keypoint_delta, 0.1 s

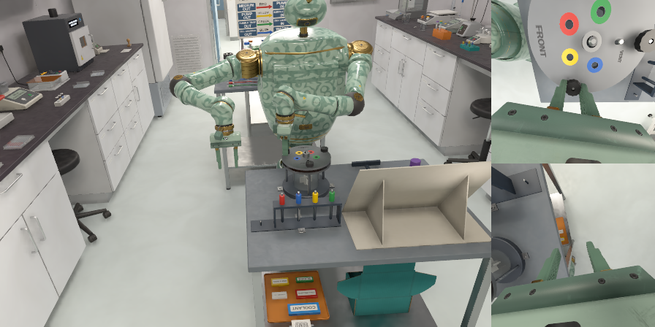R -110 676 1201, 1 98 -20, -100 0 -4, 50. L 110 662 1261, 0 100 0, -22 0 -98, 25. Base. Camera 821, -3 49 87, 100 7 0

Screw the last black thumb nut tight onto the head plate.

R500500500 L500500500505499525494499477 B500500500
